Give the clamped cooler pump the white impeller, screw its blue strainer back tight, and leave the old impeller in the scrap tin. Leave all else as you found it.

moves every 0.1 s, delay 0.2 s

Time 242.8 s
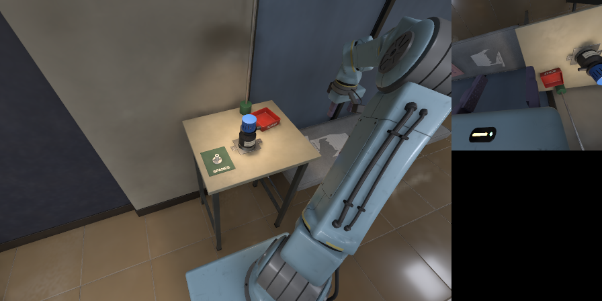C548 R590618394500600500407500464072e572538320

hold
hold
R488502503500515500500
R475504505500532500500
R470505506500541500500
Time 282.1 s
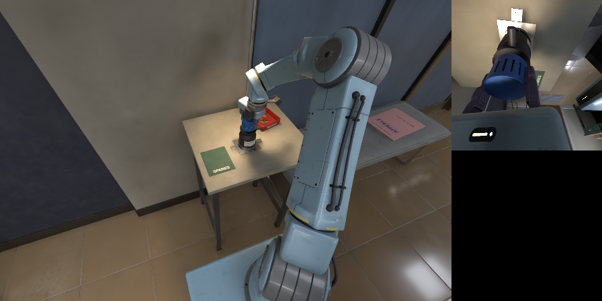C548 R527642403500600500548500412055e554546341

R486501499500553500500
R486501502500555500500
R486501505500555500500e479501503
R487501508500556500500
R489501511500556500500
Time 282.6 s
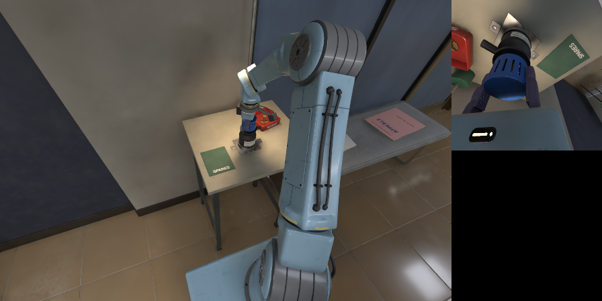C548 R520642403500600500459500409055e544544340

R491501513500557500500
R494501514500557500500
R497501515500556500500
R500501515500556500500
R503501515501556500500
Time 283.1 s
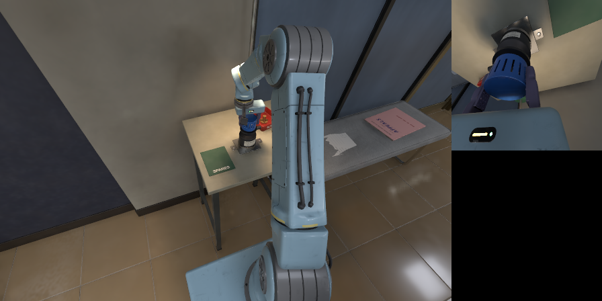C548 R516642409500600500400500502055e530546343

R506501514501557500500
R509501512500557500500
R511501510501556500500
R513501508501556500500
R514501505501556500500e491504503
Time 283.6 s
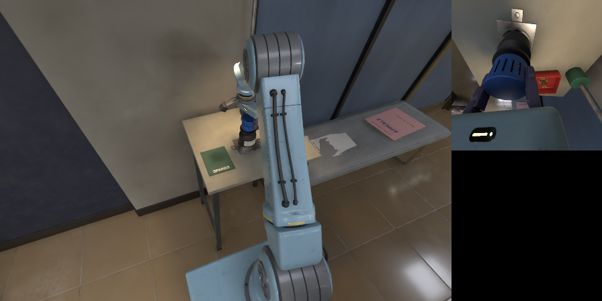C548 R520642415500600500454500589055e522550345

R515501502501556500500
R515501499501557500500
R514501496501557500500
R512501493501557499500
R510501490500557499500
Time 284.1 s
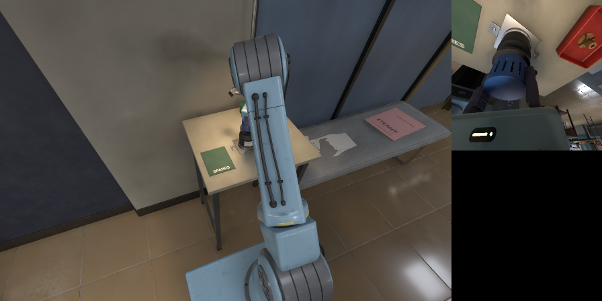C548 R527643415499600500555500584055e516551346

R508501488500556499500
R505501487500557499500
R502501486500557499500
R500501488500550499500
R498501490500540499500
